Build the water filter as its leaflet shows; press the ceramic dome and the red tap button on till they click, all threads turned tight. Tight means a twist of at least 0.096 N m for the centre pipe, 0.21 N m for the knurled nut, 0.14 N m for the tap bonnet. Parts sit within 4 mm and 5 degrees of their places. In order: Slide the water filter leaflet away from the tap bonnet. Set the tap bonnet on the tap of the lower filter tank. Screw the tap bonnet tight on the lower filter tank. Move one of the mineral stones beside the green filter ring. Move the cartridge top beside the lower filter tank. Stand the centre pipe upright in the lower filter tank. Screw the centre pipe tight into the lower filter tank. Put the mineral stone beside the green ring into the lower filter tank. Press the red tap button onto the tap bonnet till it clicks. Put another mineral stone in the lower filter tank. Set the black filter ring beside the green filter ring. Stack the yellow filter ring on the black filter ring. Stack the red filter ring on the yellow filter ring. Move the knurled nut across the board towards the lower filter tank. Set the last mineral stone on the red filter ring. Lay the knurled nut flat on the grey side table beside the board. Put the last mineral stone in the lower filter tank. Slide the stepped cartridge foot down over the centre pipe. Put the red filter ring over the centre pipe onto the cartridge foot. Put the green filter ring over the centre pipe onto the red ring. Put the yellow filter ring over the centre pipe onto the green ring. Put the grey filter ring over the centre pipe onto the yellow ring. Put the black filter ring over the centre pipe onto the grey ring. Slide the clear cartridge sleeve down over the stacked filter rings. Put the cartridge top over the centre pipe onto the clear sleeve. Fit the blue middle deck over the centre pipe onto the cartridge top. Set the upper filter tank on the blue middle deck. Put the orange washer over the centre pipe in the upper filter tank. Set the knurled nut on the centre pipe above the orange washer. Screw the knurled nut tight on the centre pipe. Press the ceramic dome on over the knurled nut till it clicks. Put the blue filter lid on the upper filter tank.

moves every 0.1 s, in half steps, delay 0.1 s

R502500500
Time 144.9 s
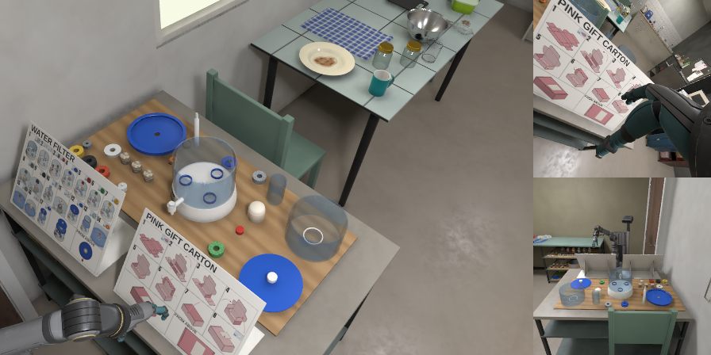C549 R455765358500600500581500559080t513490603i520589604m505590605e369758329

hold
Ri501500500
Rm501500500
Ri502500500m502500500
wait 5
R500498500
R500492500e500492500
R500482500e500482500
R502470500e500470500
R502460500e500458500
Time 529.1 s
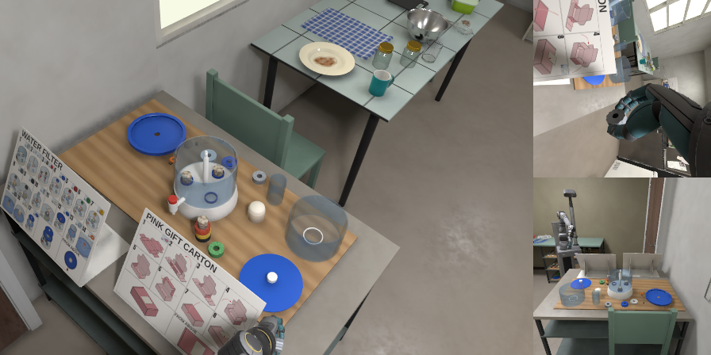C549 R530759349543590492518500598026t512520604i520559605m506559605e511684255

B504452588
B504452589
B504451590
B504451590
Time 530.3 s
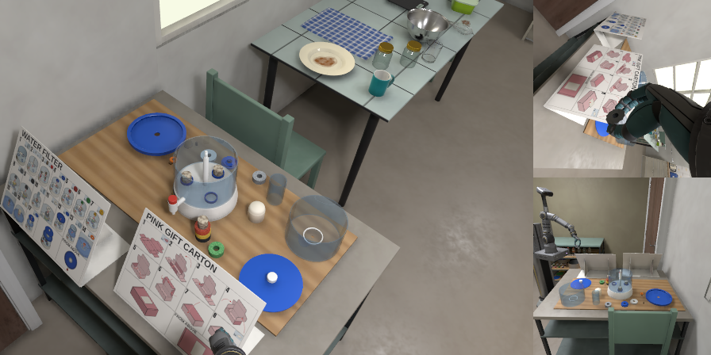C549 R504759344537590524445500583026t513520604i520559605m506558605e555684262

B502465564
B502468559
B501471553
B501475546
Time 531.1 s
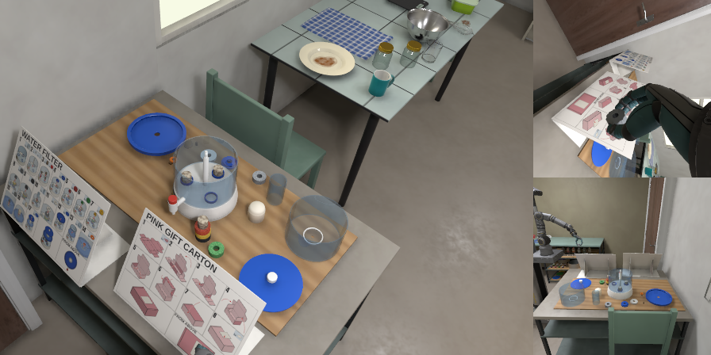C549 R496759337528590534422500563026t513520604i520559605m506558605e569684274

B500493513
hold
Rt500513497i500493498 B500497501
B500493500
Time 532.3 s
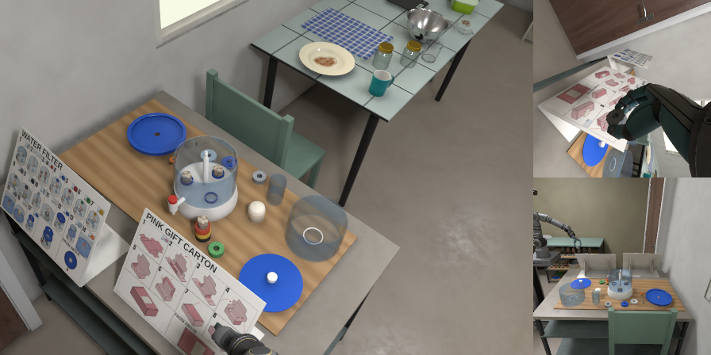C549 R507759351526590535420500559026t512520604i521558605m506558605e583684292

B500442500
B500438500
B500434500
B500431500
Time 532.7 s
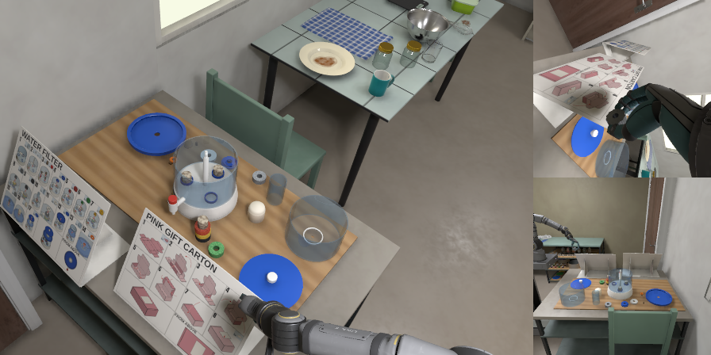C549 R521759370526590535420500559026t512520604i521558605m506558605e597684311

B500428500
Rt502513497i499494499m499493497 B500426500
B500424500
B500423500
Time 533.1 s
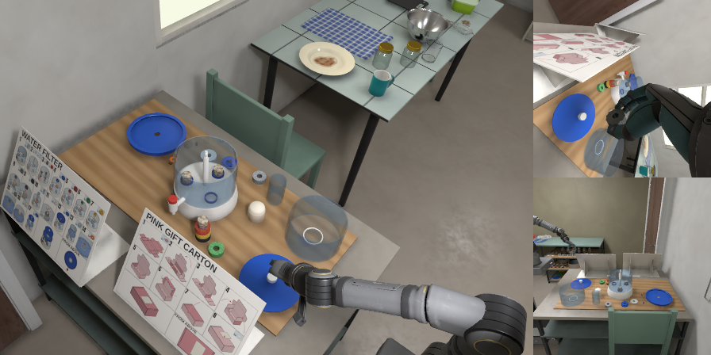C549 R538759394526590535420500559026t513520604i521558605m506558605e614684334

B500422500
B500422500
B500422500
B500422500
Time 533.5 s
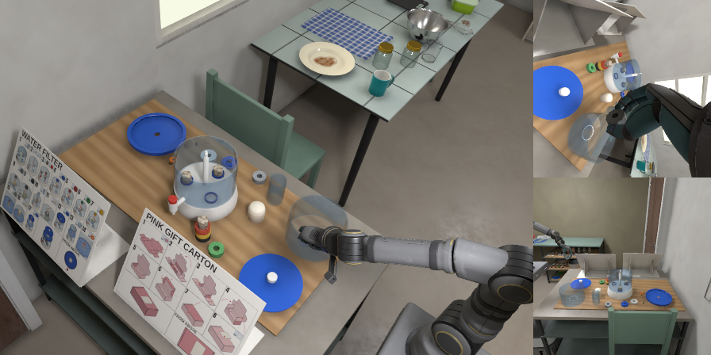C549 R557759419526590535420500559026t513520604i521559605m505558604e633684360

B500423500
B500426500
B500428500
B500431500
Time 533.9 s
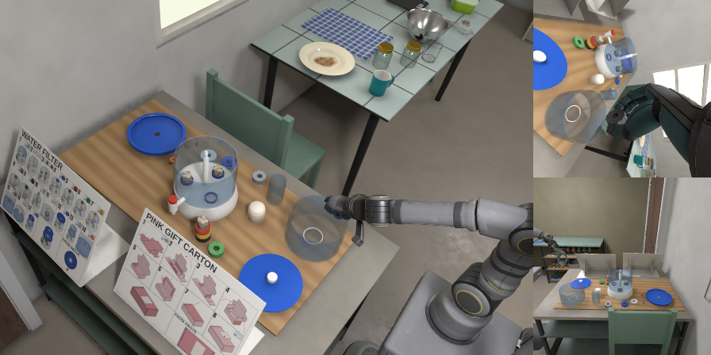C549 R576759445526590535420500559026t513520604i521559605m505558604e652684385

B499434500
B499438500
B500442500
B501446500
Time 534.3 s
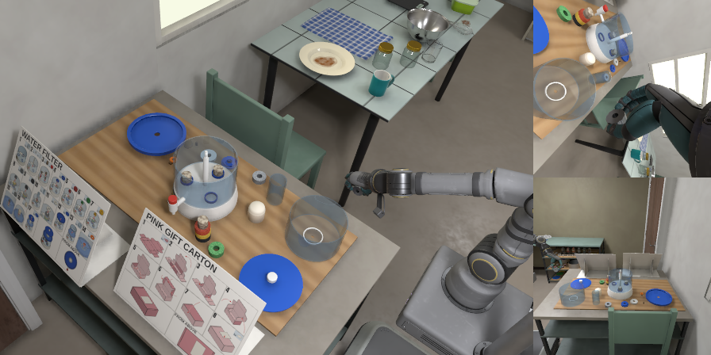C549 R593759467526590535420500559026t513520604i521559605m505558604e668684407

B500451500
B500456500
B500462500
B500467500
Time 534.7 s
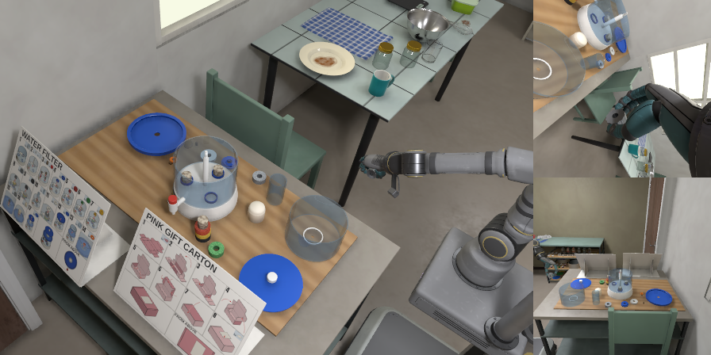C549 R605759484526590535420500559026t513520604i521559605m505558604e680684424

Rt500513497m500494498 B500473500
B500479500
B500486500
B500492500
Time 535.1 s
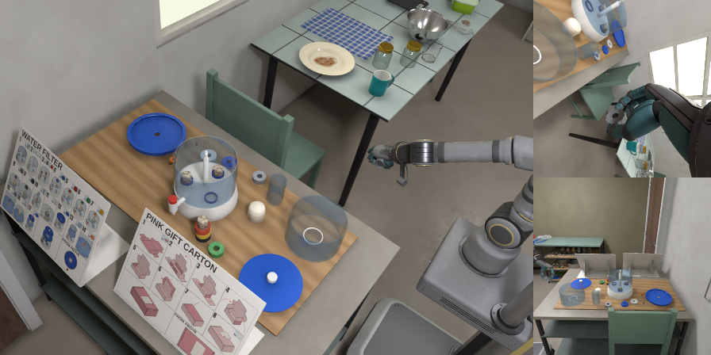C549 R612759493526590535420500559026t513520604i521559605m505558604e687684433

B500497501
B500497505
B500493512
B500488520
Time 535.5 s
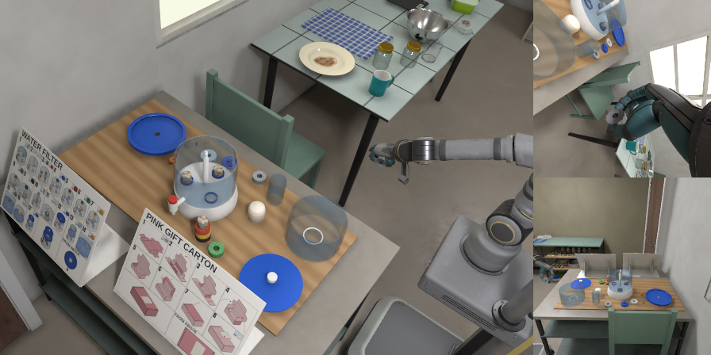C549 R613759494526590535419500559026t513520604i521559605m505558604e689684435

B500484527
B501480534
B501476540
B501472547
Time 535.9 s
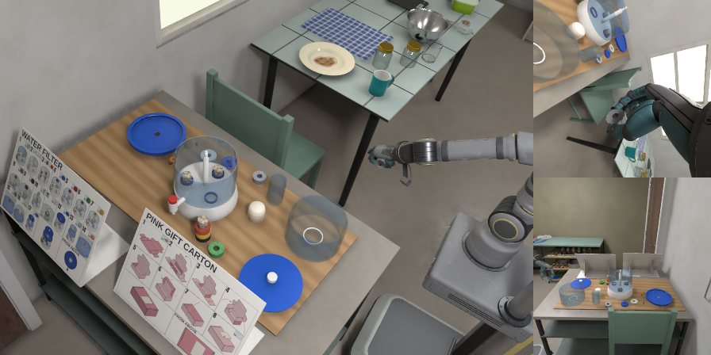C549 R612759492523590537415500553026t513520604i521559605m505558604e692684439

B501469553
B502466559
B502463564
B503460569
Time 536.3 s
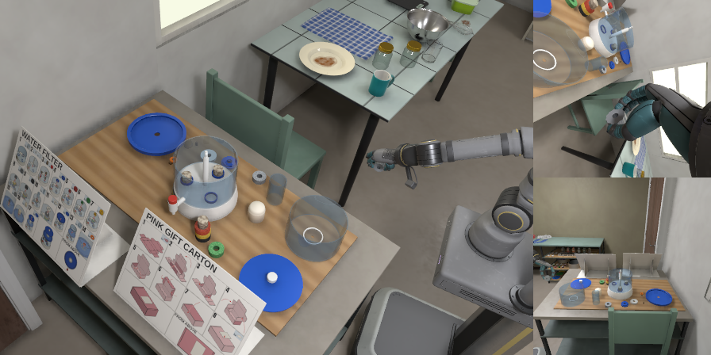C549 R610759489518590540408500540026t513520604i521558605m505558604e697684447

B503457574
B503454578
B503452581
B504451584
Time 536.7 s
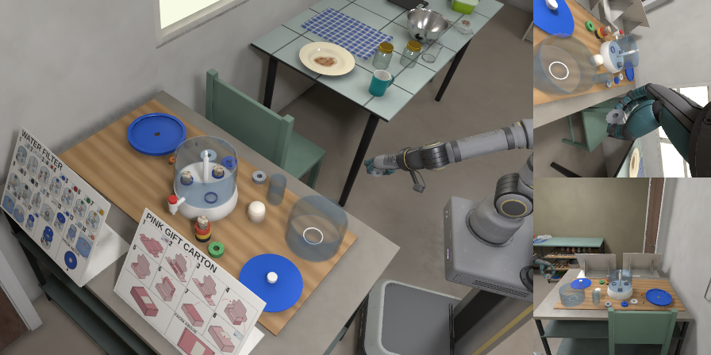C549 R608759483509590543402500520026t513520604i521558605m505558604e702684461

B504450586
B504449588
B504448589
B505448590
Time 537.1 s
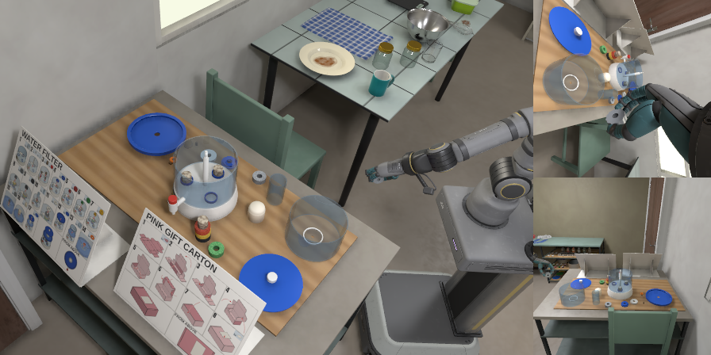C549 R608759476498590544400500496026t513520604i521558605m505558604e704684477

B504448590
B504448589
B504449587
B504450586
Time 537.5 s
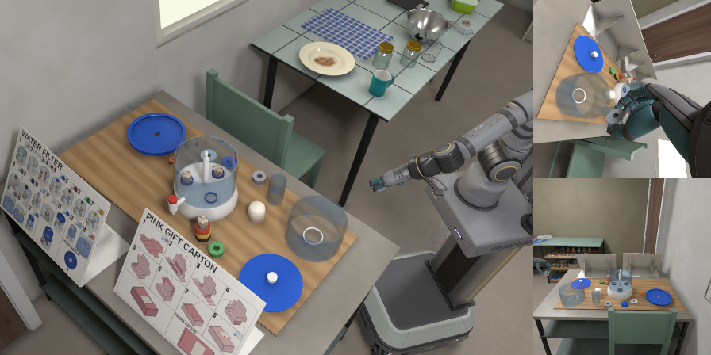C549 R609759469487590542404500471026t513520604i521559605m505558604e702684494

B504451584
B504453581
B503455577
B503457573
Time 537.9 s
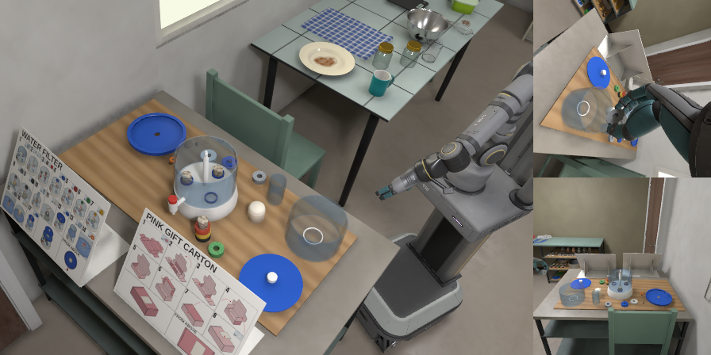C549 R612759462477590538414500449026t513520604i521558605m505558604e696684509

B502460568
Rt500513497i498493498m500495499 B502463563
B502466558
B502469552
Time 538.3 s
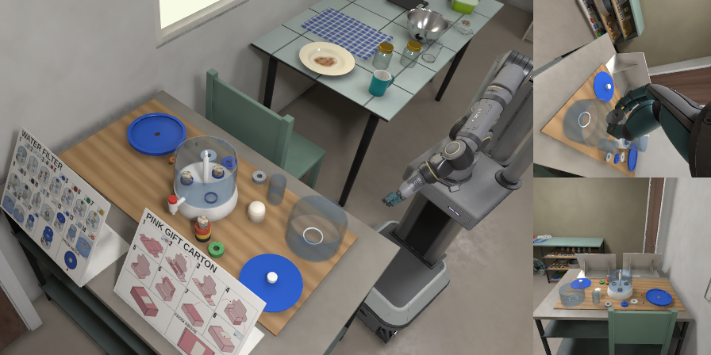C549 R615759458471590532426500433026t513520604i520559605m505558605e688684520

B501473546
B501477540
B501481533
B500485526
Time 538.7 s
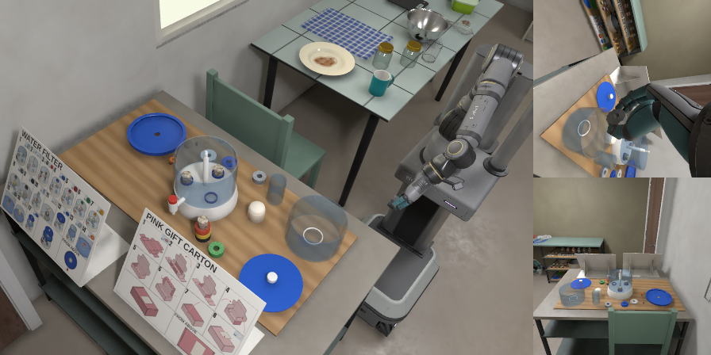C549 R617759456467590529435500424026t512520604i520559605m505559605e682684527

B500489519
B500494512
hold
hold
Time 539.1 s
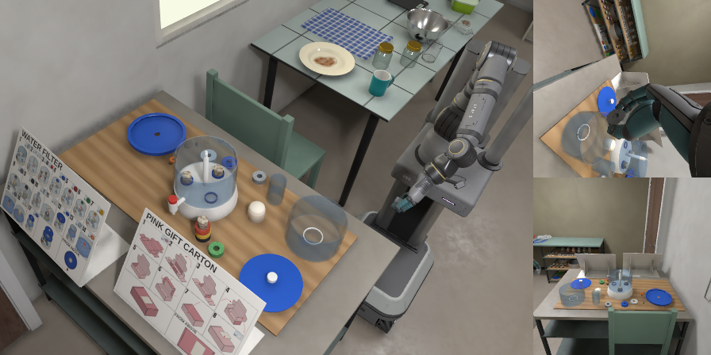C549 R619759454465590526441500420026t512520604i520559605m505559605e679684530

hold
hold
R498502500500500498500
R496514500493502491500
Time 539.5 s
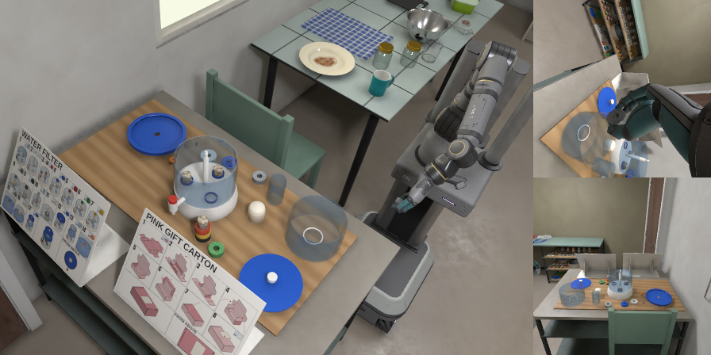C549 R619759454465590526441500419026t512520604i520559605m505559605e679684530

R494530503485504478500
R493554505473506463500
R491568507464508452500
R491566507462508454500
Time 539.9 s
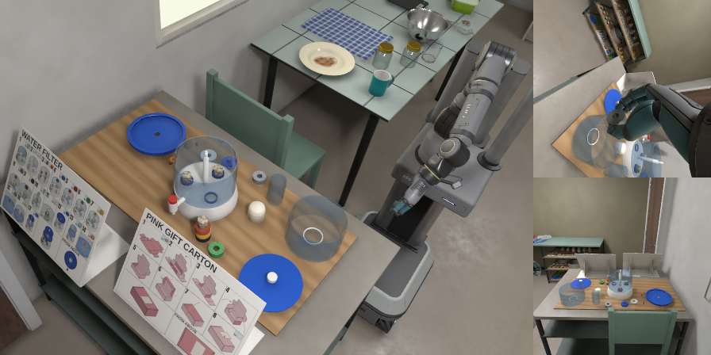C549 R619763454474594521440501420026t512520604i520559605m505559605e678684529

R491556505467508462500
R493546505472506469500
R492542503476506471500
R493542505477506473500
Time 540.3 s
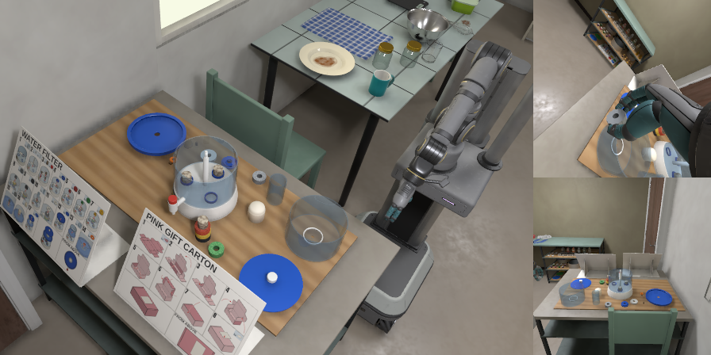C549 R619774454498600502437500423026t512520604i520558605m505559605e675684528

R493542505477506473500
R493542505477506475500
R492540503475506475500
R492540503475506475500
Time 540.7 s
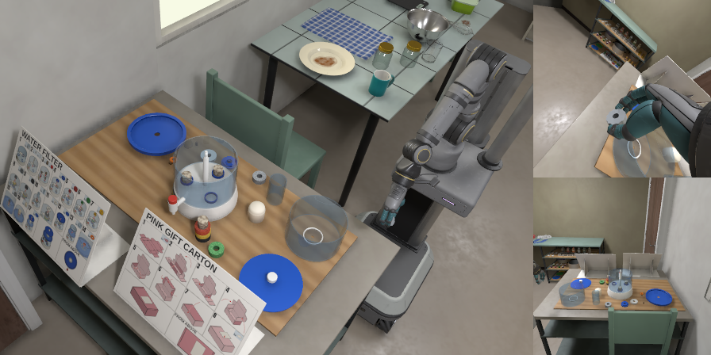C549 R619780455511599492435501424026t512520604i520558605m505559605e670685526

R492540501473504473500
R492556503466506466500t502512497m499493498
R491578505454508455500
R487598508445512444500
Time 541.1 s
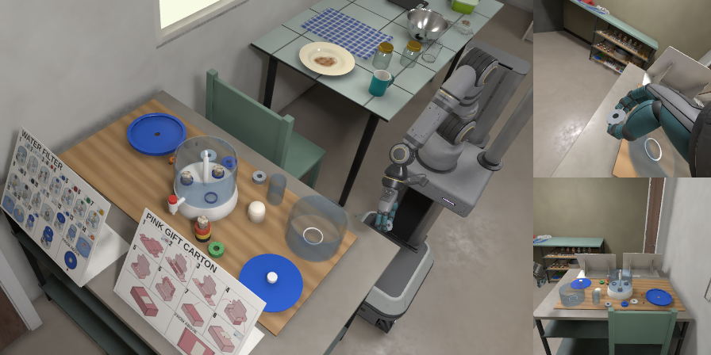C549 R619788455529593475433501426026t512520604i519558605m505558605e663686522

R483608508439514441500
R485614510437516441500
R489622511439514445500
R493624509453512457500
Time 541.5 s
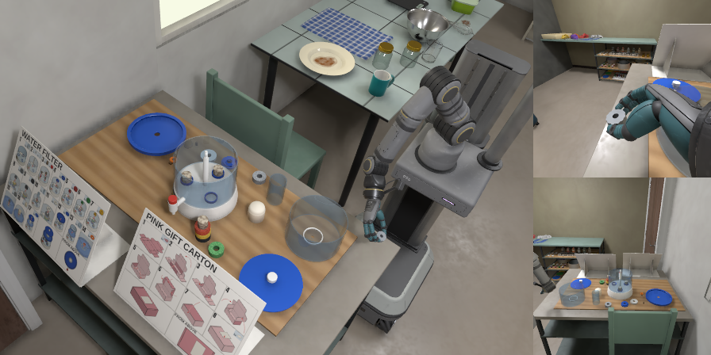C549 R618804455551567447428500431026t513519604i519558605m505558605e640699514

R499620506471506473500
R500602504
R502580502
R502552500498502498500t500513497m500495498
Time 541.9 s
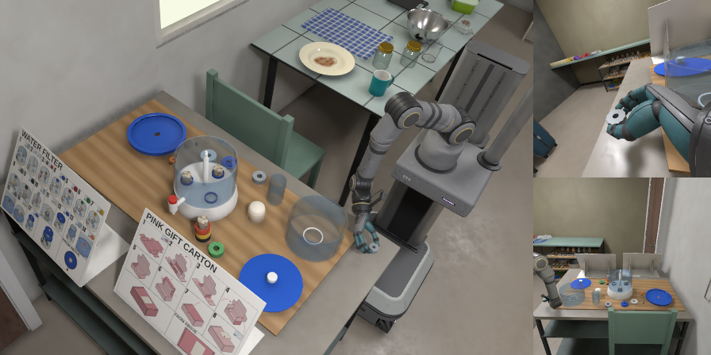C549 R618821456558549435426500433026t513519604i519558605m505558605e621722512

R502528500
hold
R500504500
hold
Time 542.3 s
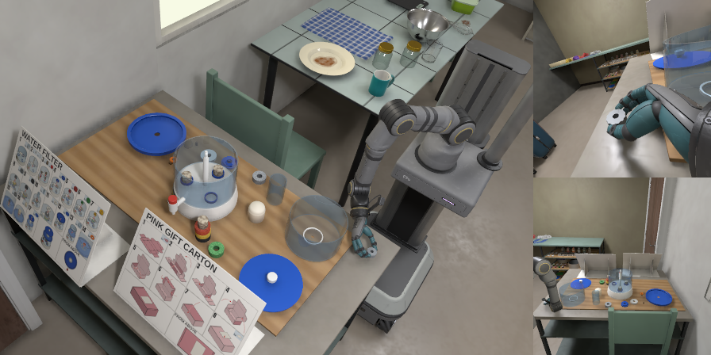C549 R618826456558548434425499434026t512519604i519558605m505558605e619729511

hold
R500512500
R500522500
R500530500
R500528500
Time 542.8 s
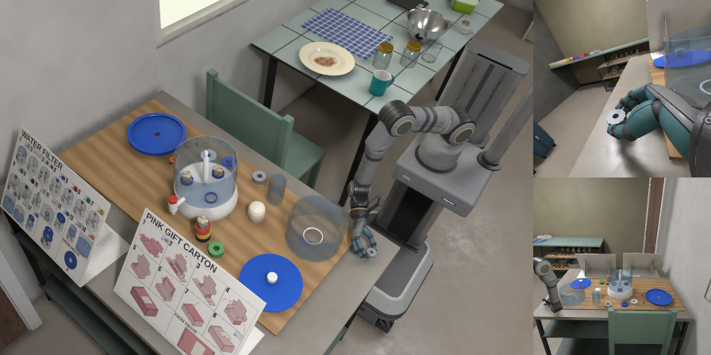C549 R618828456558548434425499434026t512519604i519558605m505558605e618731511

R500520500
hold
hold
hold
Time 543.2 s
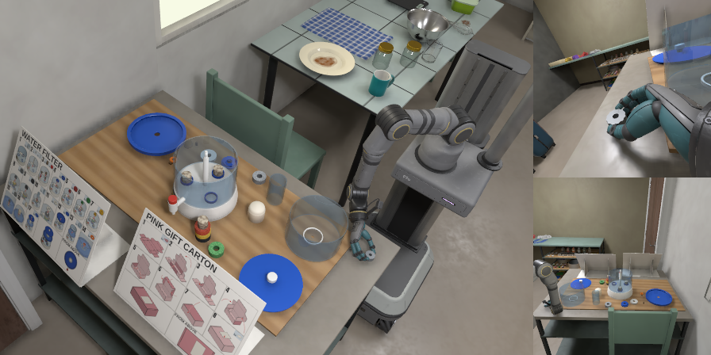C549 R618831456558548434425499434026t512519604i519558605m505558604e617734511

Rt500510498i500495499m500496499
R498502500502502500500t500503500i500498500m500499500
Rt500499500i500501500m500501500
R498498500t500499500i500502500m500502500
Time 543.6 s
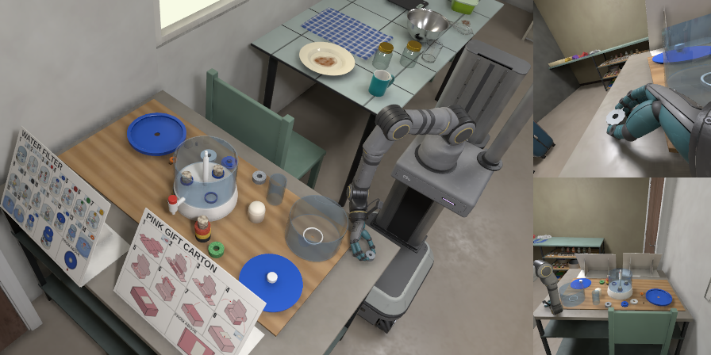C549 R618831456558548434425499434028t512518605i520558605m505558604e617734511

R500480500500500500500t500499500i500502500m499503500
R498456500500498500500t500499500i500503500m499503500
R496422498t500495499i500506500m500506500
R490396499502500502500t500494500i500506501m500507501
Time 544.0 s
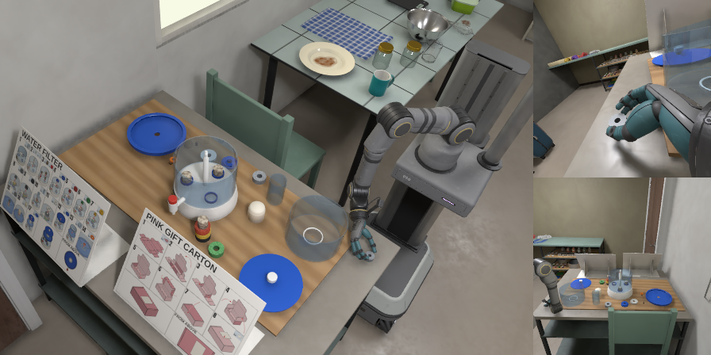C549 R618828456558548434425500434032t512516605i520561605m505561604e618732511

R477378497507506505500i500505500
R461372493511510511500i500503500
R430386486520520518500t501499500
R403408483527526523500m501501500
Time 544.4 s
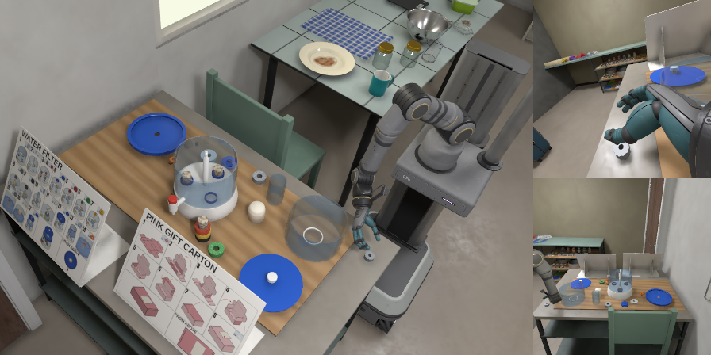C549 R614810455554553434423500436044t512511605i520567605m505567605e625715513

R393428480531530525500
R397444482531528525500
R416456484524524519500
R434468488520518514500
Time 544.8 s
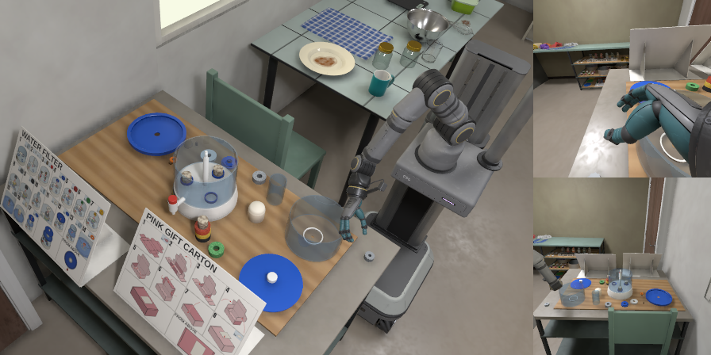C549 R597799453537569438415499448044t513511605i520568605m506568605e636702514

R459480493511512509500
R477490497507506505500
R492496499
hold
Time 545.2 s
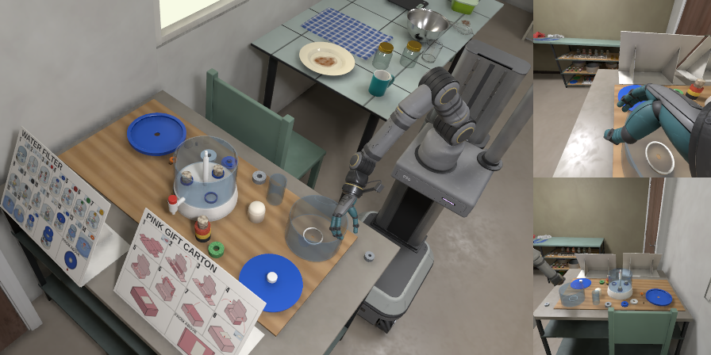C549 R591796452529575440411498454044t513511604i520568605m506568605e639700514

hold
hold
B501497500
B504488499
B508475498
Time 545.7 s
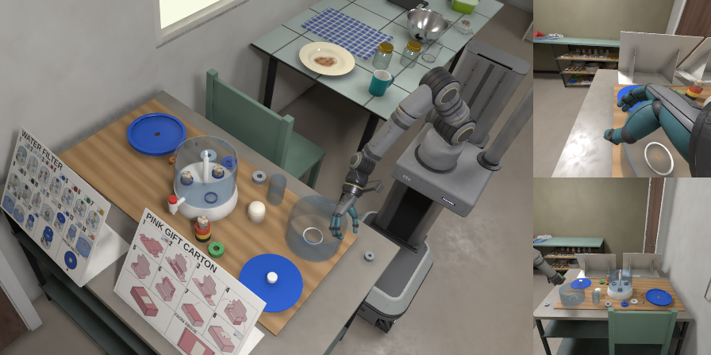C549 R590796452529575441411497454044t513511604i520568605m506568605e639700514

B513462496
B516451495
B519443495
B520439495
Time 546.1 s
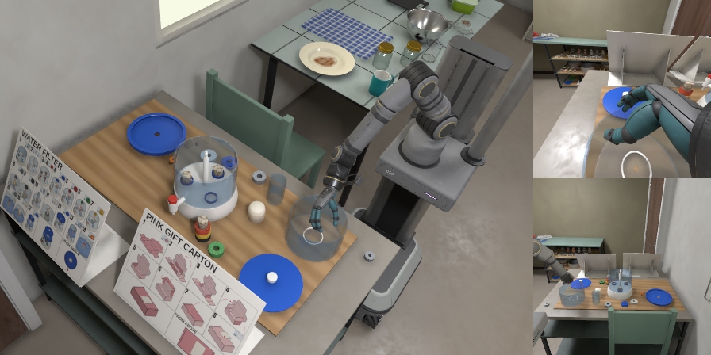C549 R572796458528575440411497455044t513511604i520568605m506568605e625700519

B520438494
B519441494
B517446495
B515455496
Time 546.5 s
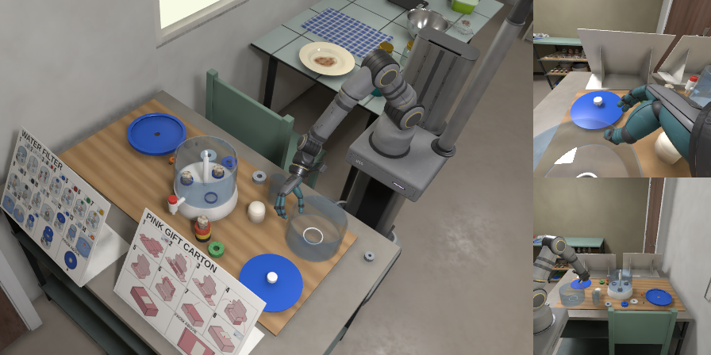C549 R546796469527575440410498456044t513511604i520568605m506568605e599700528

B511466497
B507479498
hold
hold
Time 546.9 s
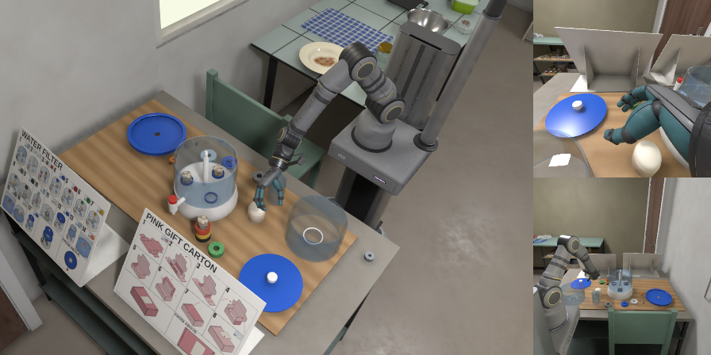C549 R532796474527575440410498457044t513511604i520568605m506568605e584700534

hold
hold
hold
B501500500
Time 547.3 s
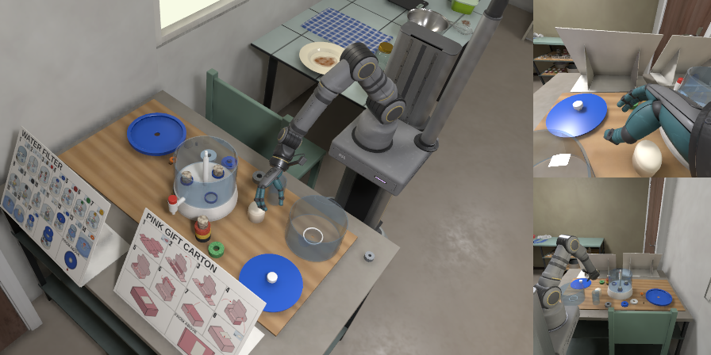C549 R533796474527575440410497457044t513511604i520568605m506568605e584700534

B506500500
B511500501
B510500501
hold
